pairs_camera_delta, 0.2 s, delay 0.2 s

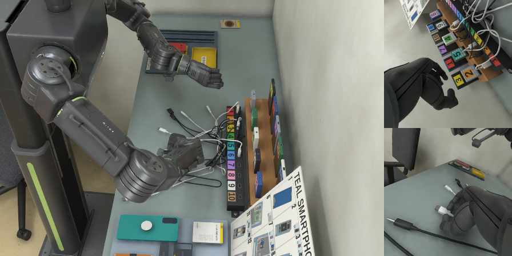R -77 79 1480, -37 53 76, 3 -82 58, 3, tips 15 28 90, 15 51 91, 5 36 62, -8 34 55, -18 33 50. L 93 -160 1492, 85 -3 53, -43 -64 64, 13, tips 14 -22 90, 14 -57 91, 5 -36 62, -8 -34 56, -18 -33 50. Base. Camera 1109, 0 -71 -71

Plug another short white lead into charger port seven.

R: position x=+1 y=+0 z=+4 rotation rx=-9.8 ry=+0.1 rz=+0.2 grip=+1 thumb thumb_x=+0 thumb_y=+0 thumb_z=+0 index index_x=-1 index_y=+1 index_z=+1 middle middle_x=+0 middle_y=+0 middle_z=-1 ring ring_x=+0 ring_y=+0 ring_z=-1 little little_x=+0 little_y=+0 little_z=+0 | L: position x=+0 y=+0 z=+1 thumb thumb_x=-1 thumb_y=+1 thumb_z=+0 index index_x=+0 index_y=+0 index_z=+0 middle middle_x=+0 middle_y=-1 middle_z=+0 ring ring_x=+0 ring_y=+0 ring_z=+0 little little_x=+1 little_y=+0 little_z=+0 | base forward=+0 left=+0 turn_left=+0.0
